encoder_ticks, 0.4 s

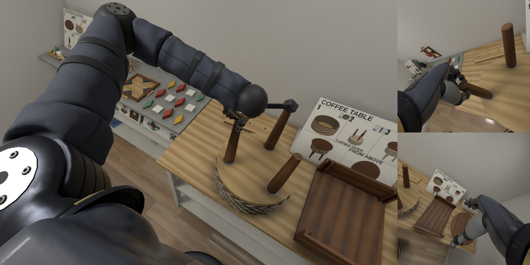R joints 108 72 -67 121 -93 97 -132, 442 -305 1451, 0 0 -100, 100 0 0, 96, tips 15 -12 123, 21 106 124, 4 106 125, -13 107 122, -28 104 102. L joints 98 40 -113 118 54 -87 118, 511 187 1170, -1 1 -100, -83 -56 0, 10, tips 15 -29 124, 19 -65 125, 6 -43 69, -10 -40 61, -21 -40 55. Torso joints 936. Base. Head 37 52. Camera 110 44 1641, 50 38 -78, 60 -80 0
3276,2862,1287,3419,995,3155,543,96,15,-12,123,21,106,124,4,106,125,-13,107,122,-28,104,102,3167,2501,758,3389,2657,1054,3390,10,15,-29,124,19,-65,125,6,-43,69,-10,-40,61,-21,-40,55,936,0,0,2048,2470,2636

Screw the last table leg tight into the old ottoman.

3275,2861,1286,3420,993,3155,543,96,15,-12,123,21,106,124,4,106,125,-13,107,122,-28,104,102,3216,2662,692,3422,2614,1454,2852,0,18,-62,110,21,-35,112,6,-43,66,-10,-40,58,-21,-40,53,937,0,0,2048,2470,2636
